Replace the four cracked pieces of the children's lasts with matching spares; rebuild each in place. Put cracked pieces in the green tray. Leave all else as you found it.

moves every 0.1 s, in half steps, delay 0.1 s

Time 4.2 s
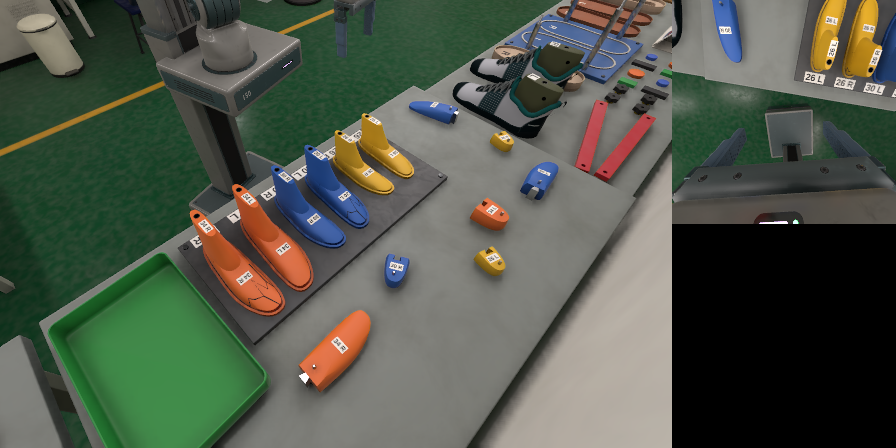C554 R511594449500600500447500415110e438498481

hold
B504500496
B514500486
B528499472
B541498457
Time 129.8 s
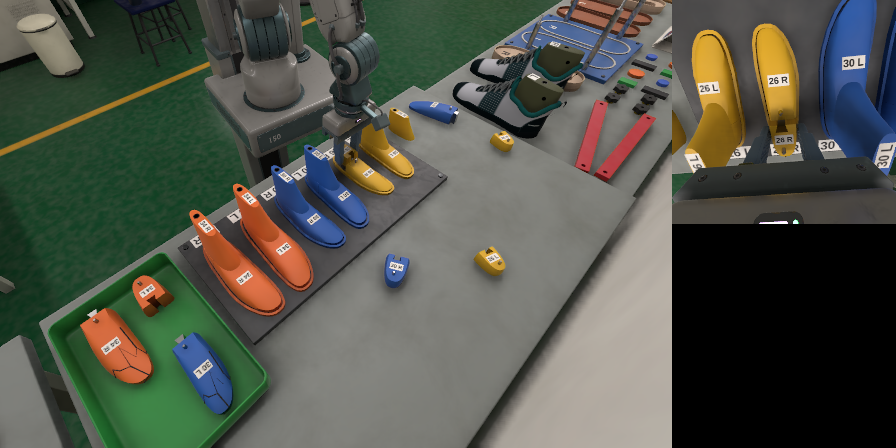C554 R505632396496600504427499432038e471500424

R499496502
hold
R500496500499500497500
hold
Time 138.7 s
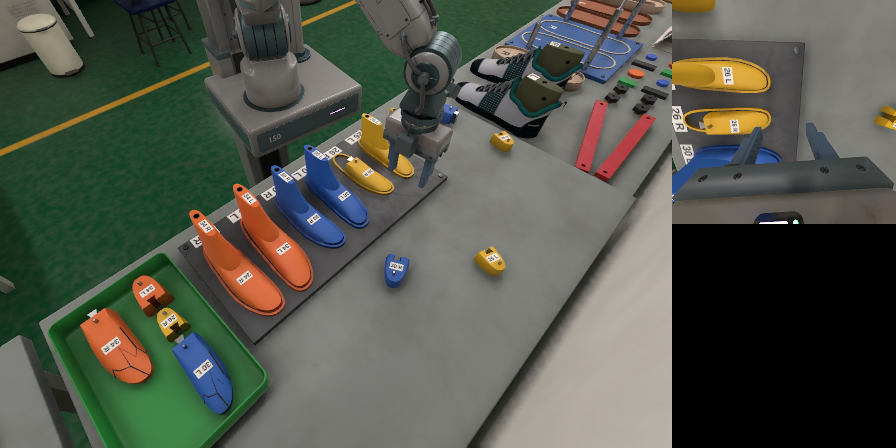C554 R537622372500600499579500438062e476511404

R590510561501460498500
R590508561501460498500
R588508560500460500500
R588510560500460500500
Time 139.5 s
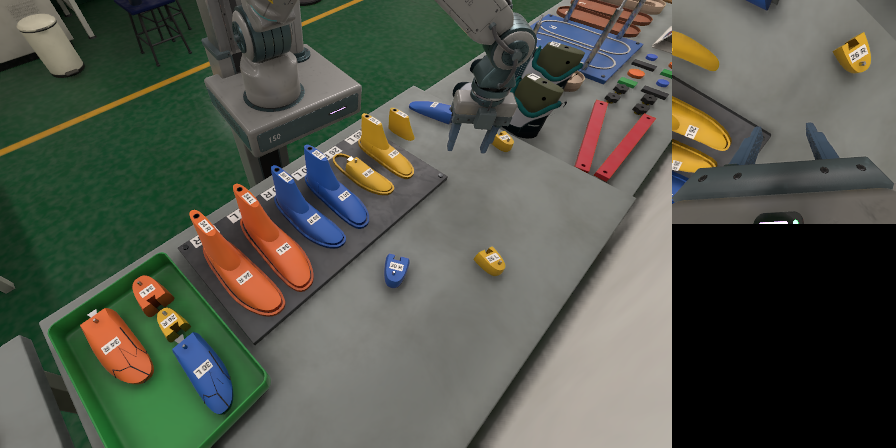C554 R572626395500600500599500488062e500523401

R589510558501460498500
R589510558500460500500
R586510559500462500500
R578510554500466500500
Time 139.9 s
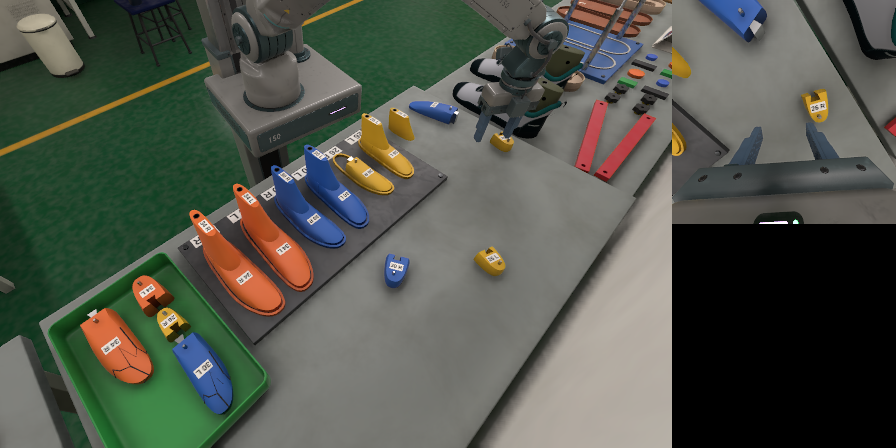C554 R593628408500600500598500520062e514532403

R547504533499480497500
R517502511499492497500
hold
hold
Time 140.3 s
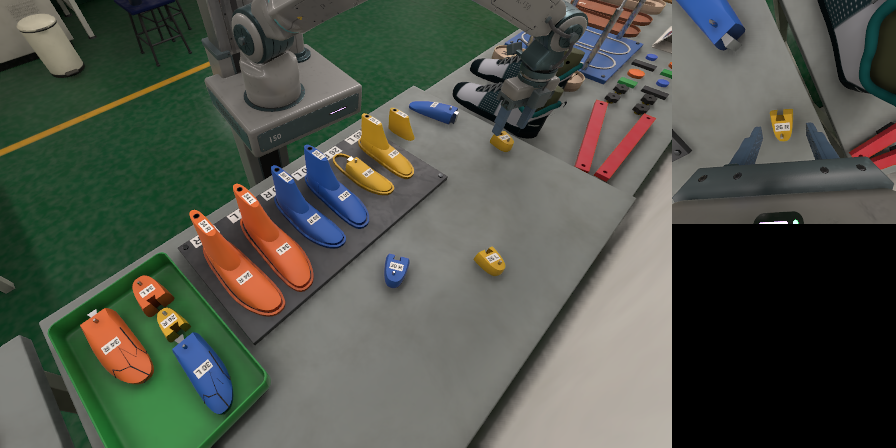C554 R603630416500600500593500536062e522539407

hold
hold
hold
hold
R499522502
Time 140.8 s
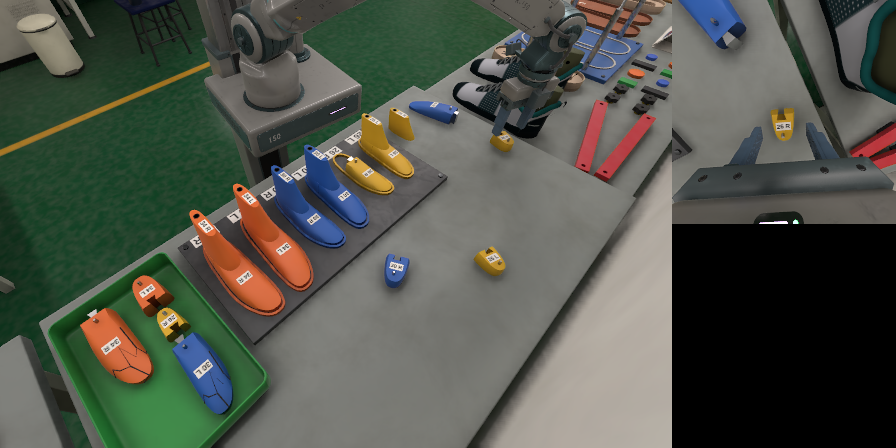C554 R603630416500600500593500536062e522539407

R497544503
R497550503
R497536501
R500518500
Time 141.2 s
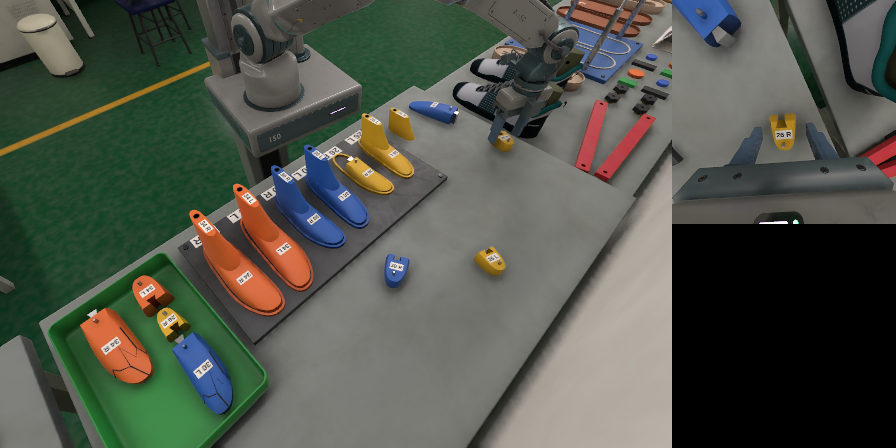C554 R603637416500600500593500536062e524541406

hold
hold
R498500499500500500460
R498500499500500500460
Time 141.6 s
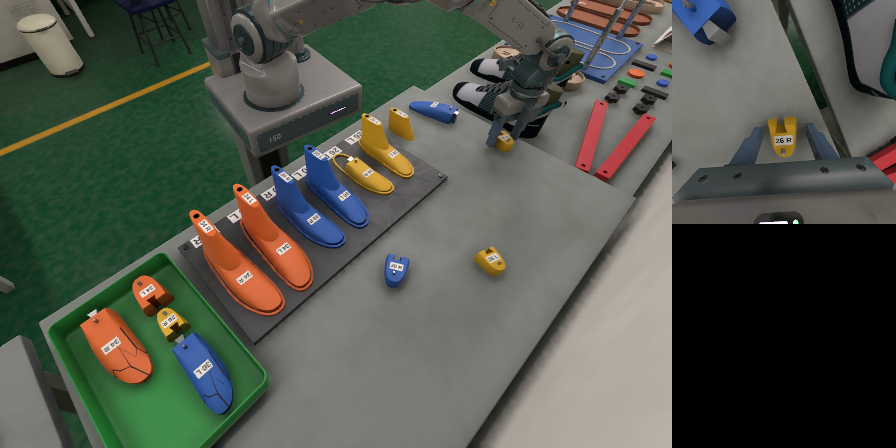C554 R603639416500600500593500536062e524543406

R498500499500500500460
R500498500500500500490
R500498500500500500490
R500500500500500500490
hold
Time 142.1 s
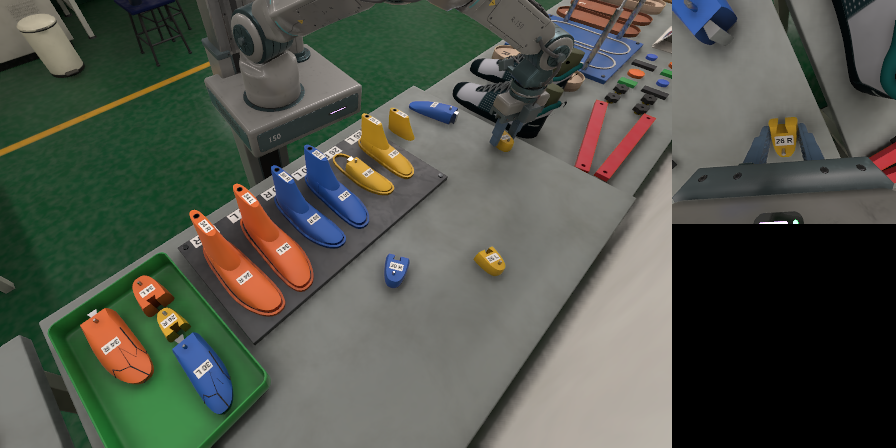C554 R603639416500600500593500536038e524542406

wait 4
R488480498500508500500
R472460494500522500500
R445448487500544500500
R420452484502564501500
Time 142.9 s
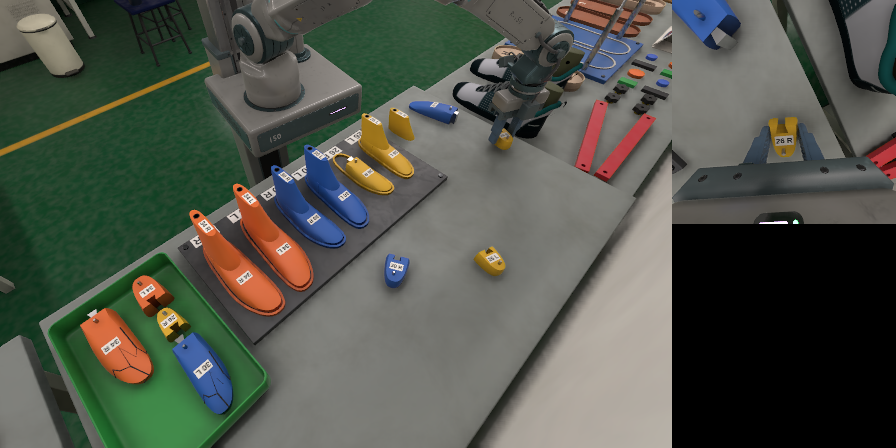C554 R600635415500600499596500529038e522539406

R405456480502578501500e424422507
R398460480500582500500
R397464479500582500500
R399464478502582501500
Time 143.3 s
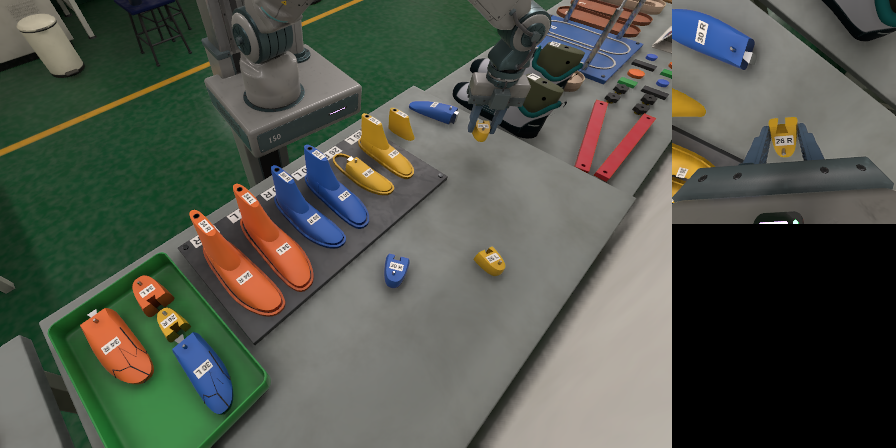C554 R582627412501600500598499479038e507523408

R399466478501582503500
R399468478501582503500
R398470480499580502500
R397470477500582500500
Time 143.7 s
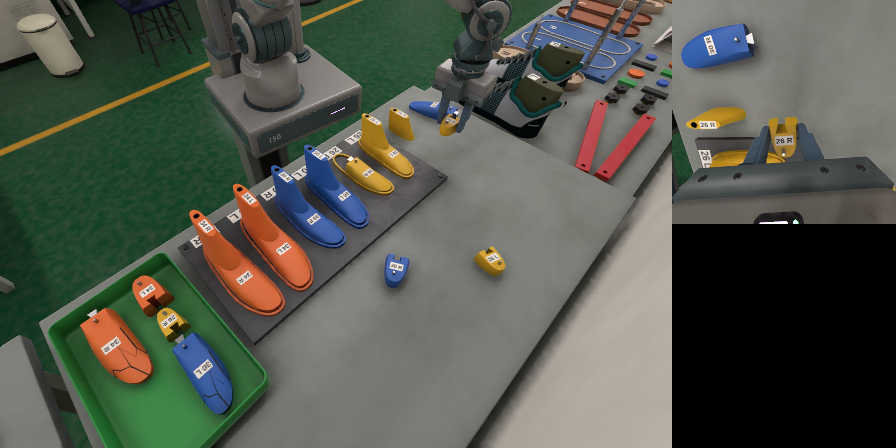C554 R561620408500600500570500428038e491509417

R399472478500582500500
R399476478500582500500
R399480478501580503500
R398486480501580503500
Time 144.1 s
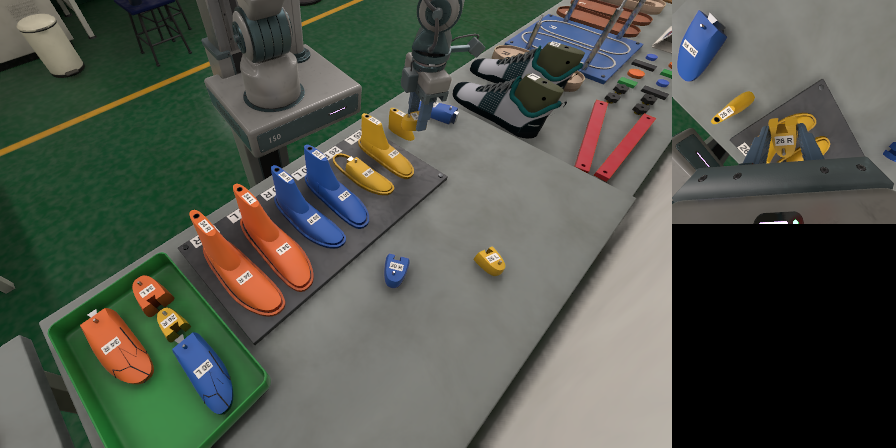C554 R541614403501600499518499402038e478500429

R398492480500582500500
R398502480500582500500
R401520479500578500500
R411540481501572503500
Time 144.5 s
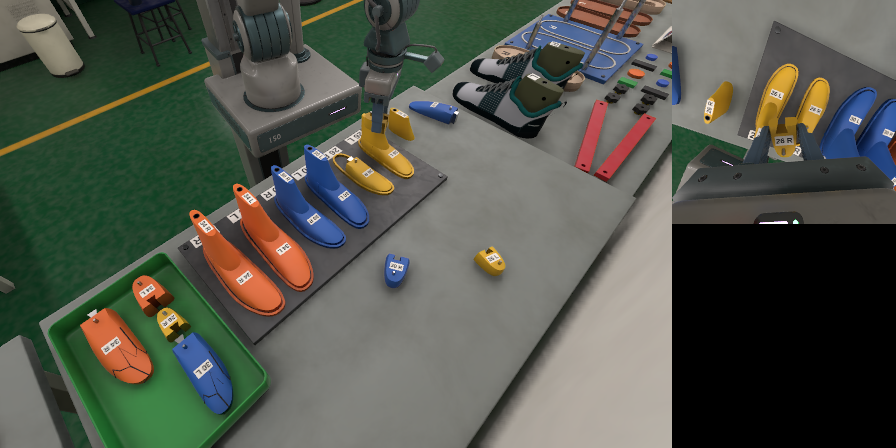C554 R520613399501600500460500408038e468496440

R434562487499554502500
R460570493499532502500
R482550497500514500500
hold
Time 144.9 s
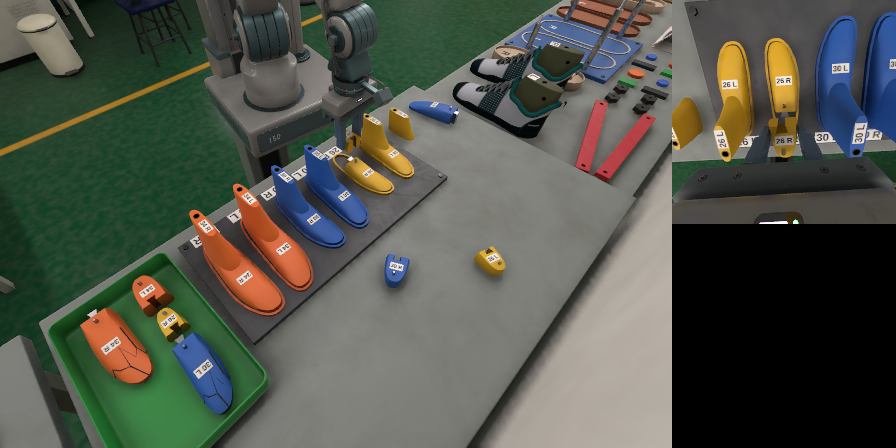C554 R506622396500600500429500430038e468497435

hold
hold
hold
hold
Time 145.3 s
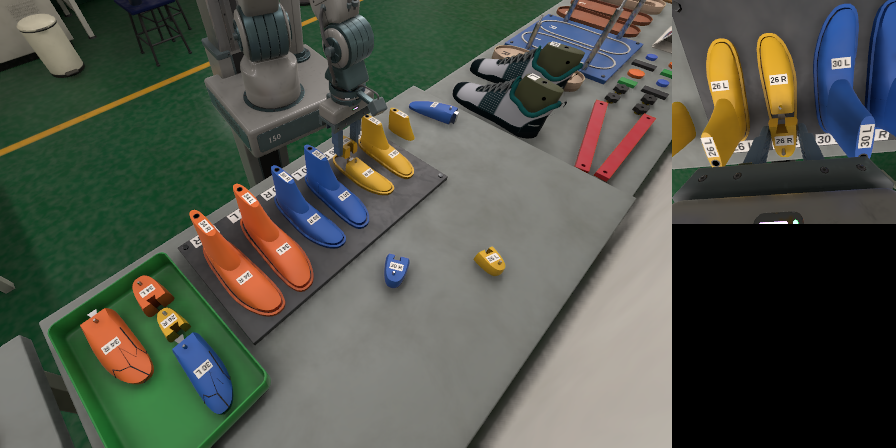C554 R505626396500600500426500432038e469497433

hold
R502508501
R502518501
R502522501
R500520500
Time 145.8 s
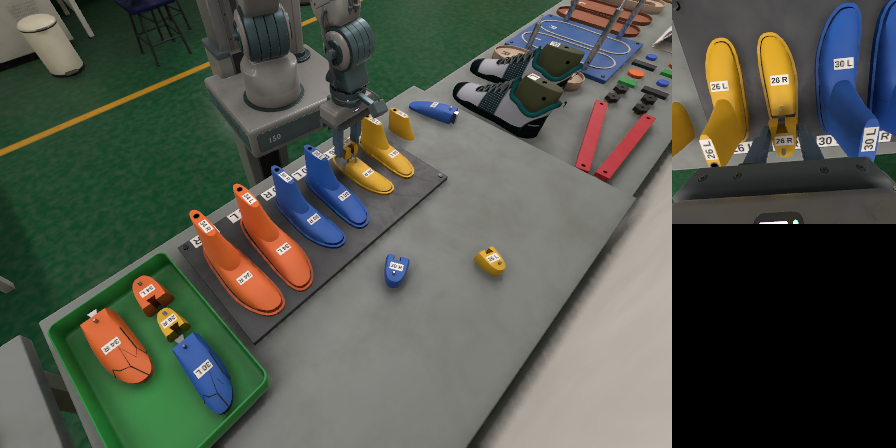C554 R505628396500600500427500432038e470498431

R500512500
hold
hold
hold
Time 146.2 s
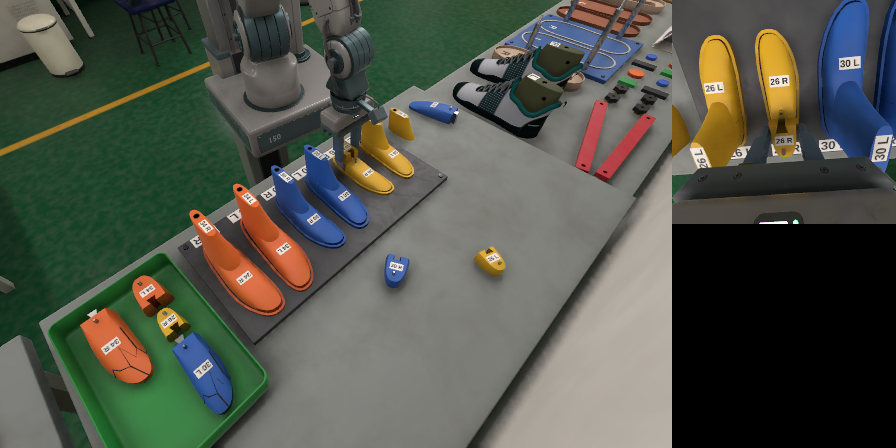C554 R505631396500600500427500432038e471499429

hold
R500514500
R498528499
R500532500502500501500
R500524500
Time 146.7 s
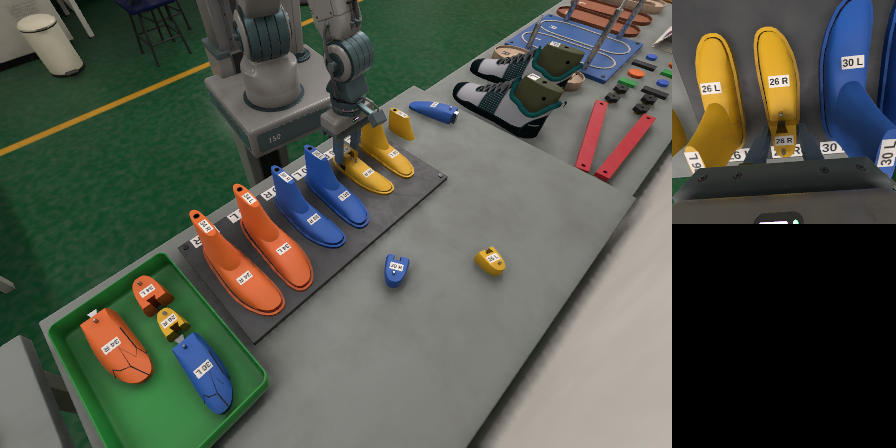C554 R505633396500600500427500432038e472500426

hold
R500504500
hold
hold
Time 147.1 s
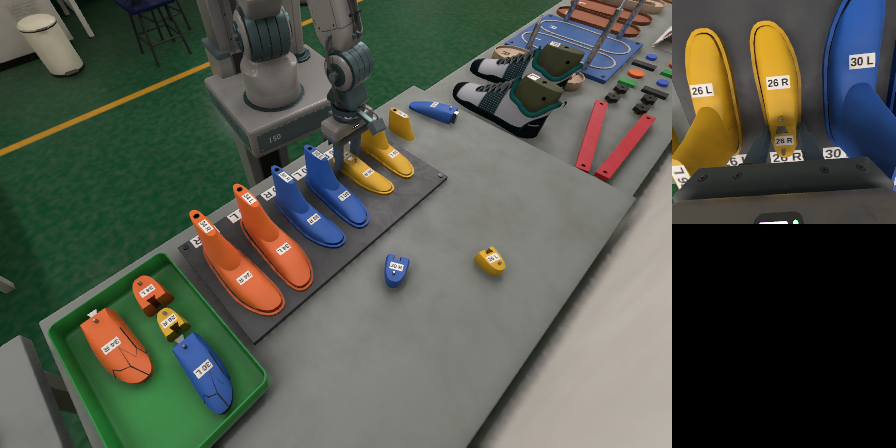C554 R505637396500600501427500432038e474501423

hold
R500502500500500500513
hold
hold
hold
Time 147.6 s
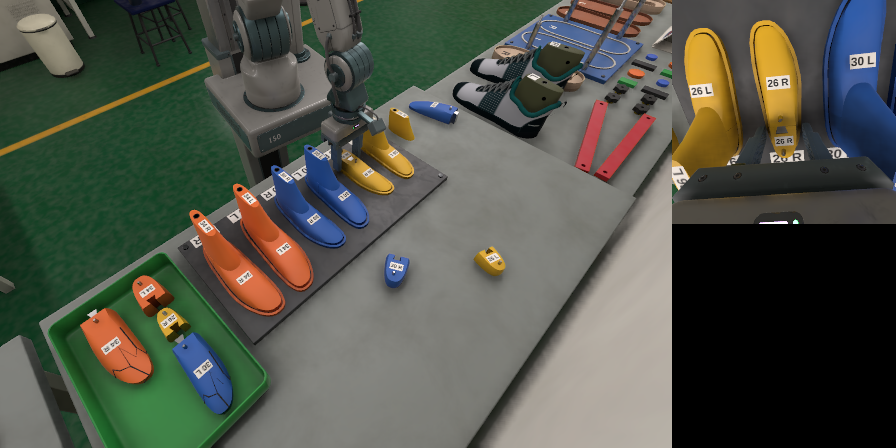C554 R505637396500600500427500432051e474501423

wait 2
R500468500
R501436503
R512412513
R527414525500500500497
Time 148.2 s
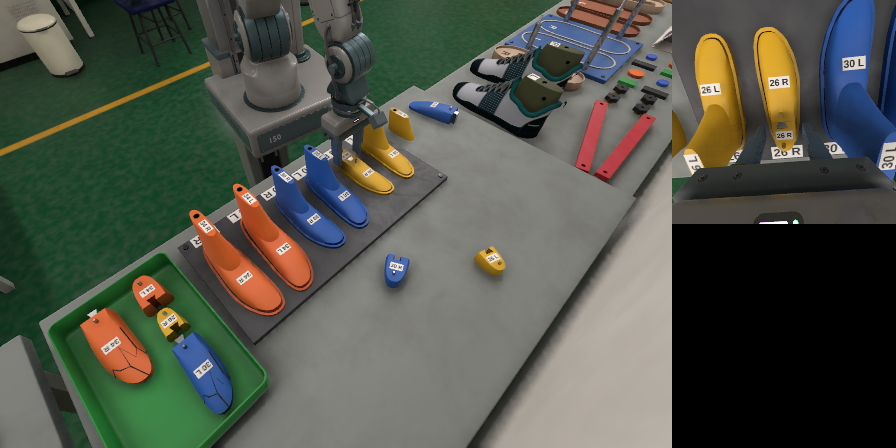C554 R505631396500600500427500432051e471499429

R548428542
R561448558
R571470566500498500500
R574488569
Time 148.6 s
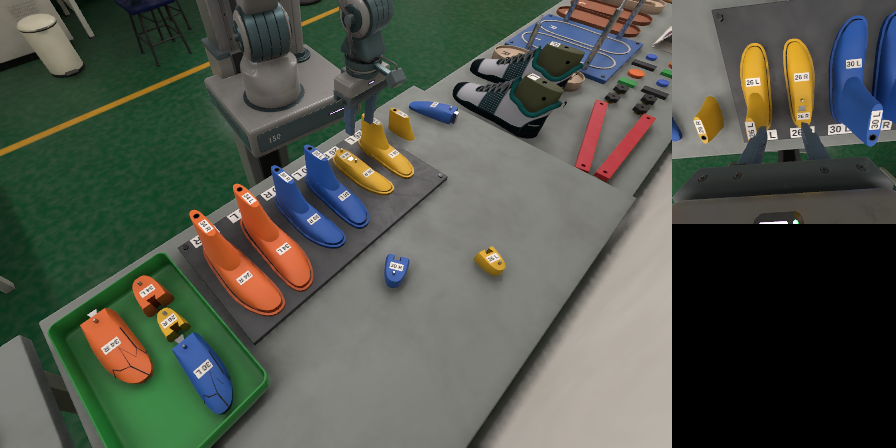C554 R514616404500600500427500432048e466495444

R575500572
R575508572
R574522569
R569536565
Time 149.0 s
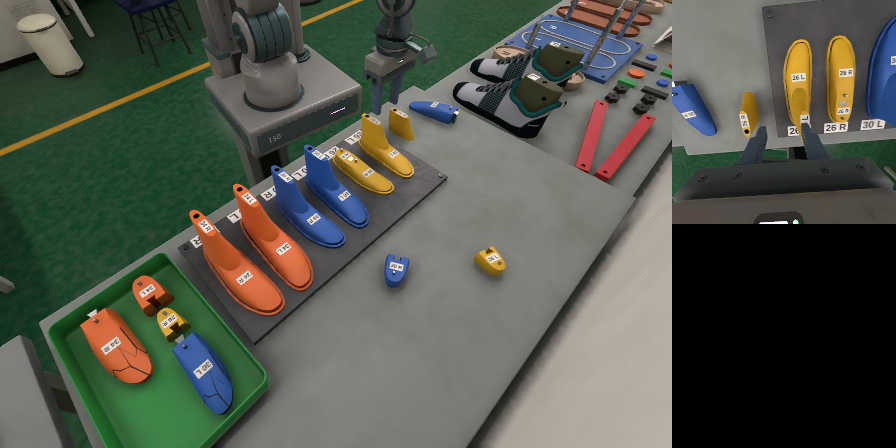C554 R527614417500600500427500431048e471496443

R553552551e562522456
R534560535e560524457
R515542517
hold
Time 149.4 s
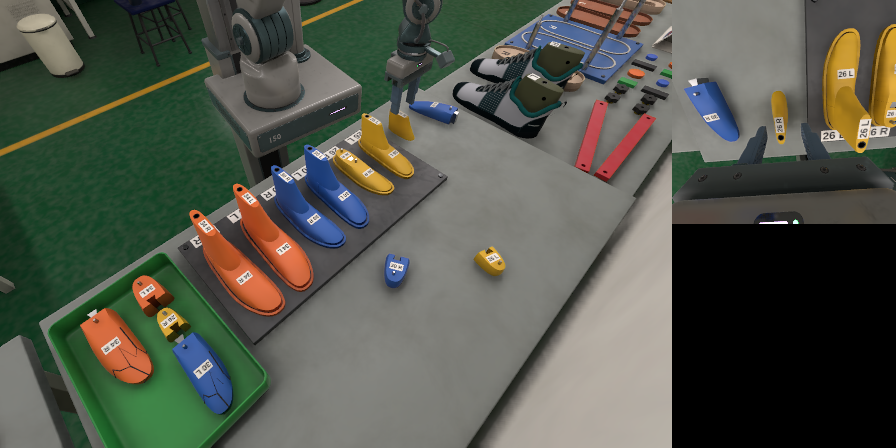C554 R540624430499600500427500431048e483500435

hold
R498500499
R500502500500498500500
R500500500
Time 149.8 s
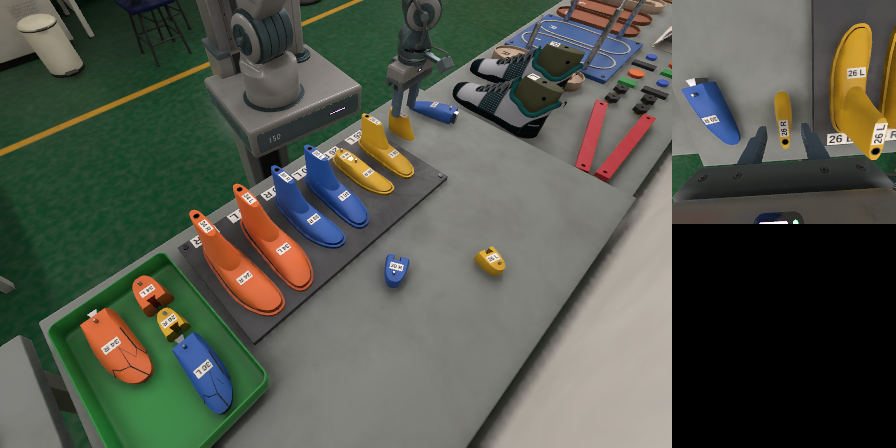C554 R541626430500600500427500432048e485501434

hold
hold
R500522500
R499542502500498500500
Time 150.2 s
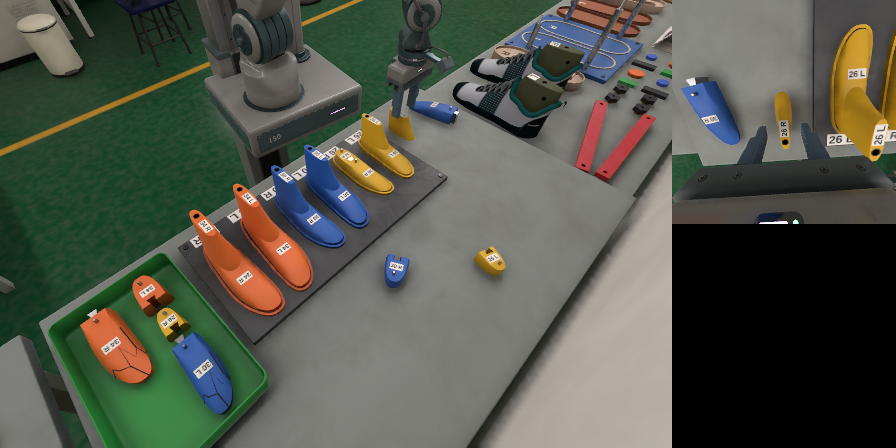C554 R541627430500600500428500431048e485501434

R499546502
R500532500
R498516499
hold
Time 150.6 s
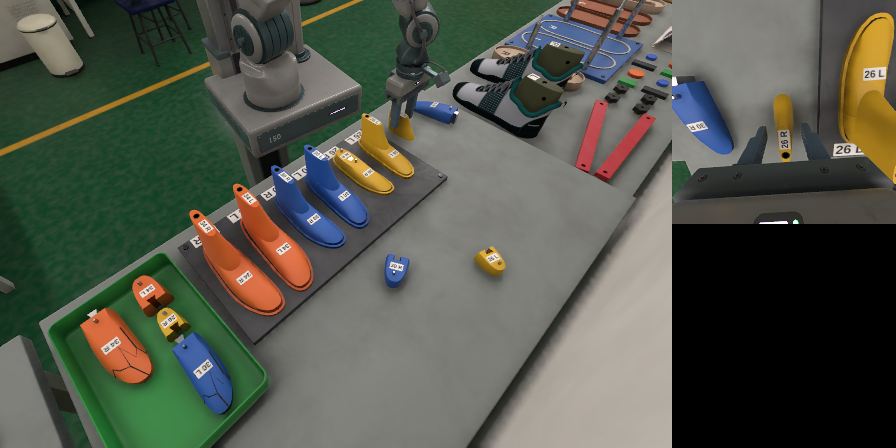C554 R541635431500600500428500430048e491504430

R500500500
R500500500500500500460
R500500500500500500460
R500500500500500500463
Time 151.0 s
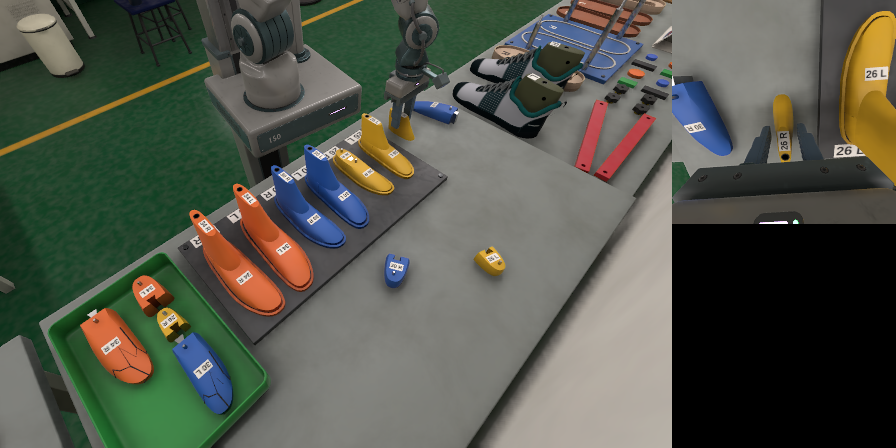C554 R541635431500600500428500430037e492504430

hold
hold
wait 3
R499470497
R498440495
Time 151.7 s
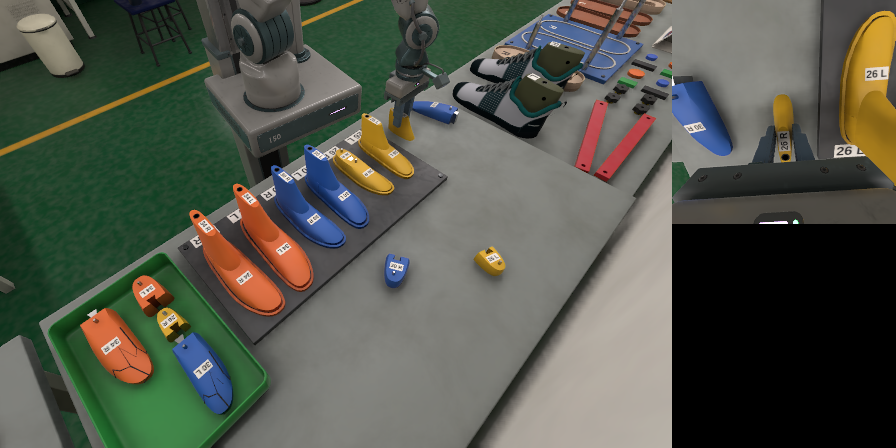C554 R541635431500600500428500430023e492504430

R488416487
R475408475
R458414458500502500500
R444430446
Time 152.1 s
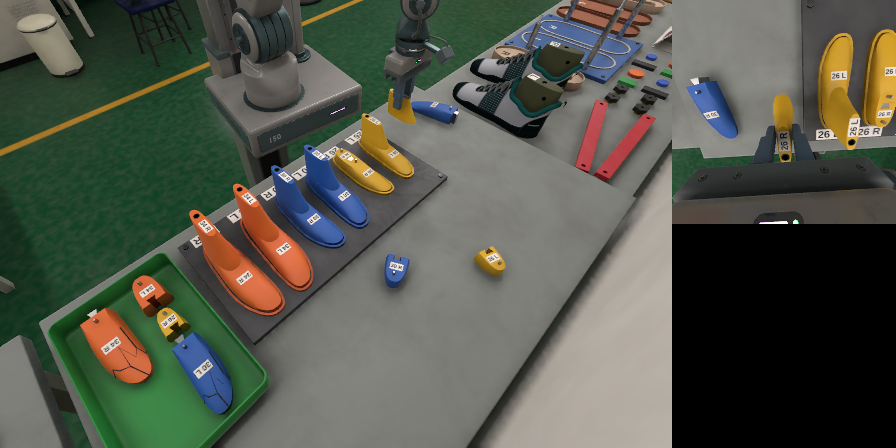C554 R538618427500600500428500430023e479498437

R434454433
R428472427
R423488423
R422500425
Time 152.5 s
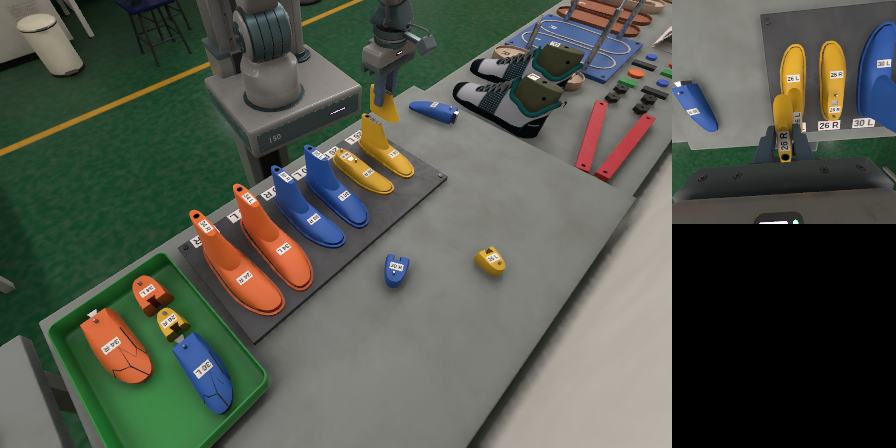C554 R524609413501600500428501431023e466495448

R424516425499502502500
R429532429
R446552447
R465564467
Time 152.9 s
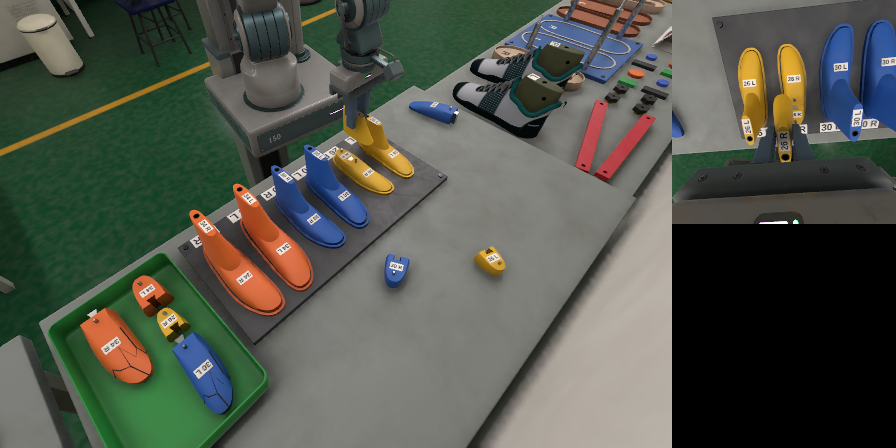C554 R510612400500600500427500432023e464495446

R484544485
R495518496
hold
hold
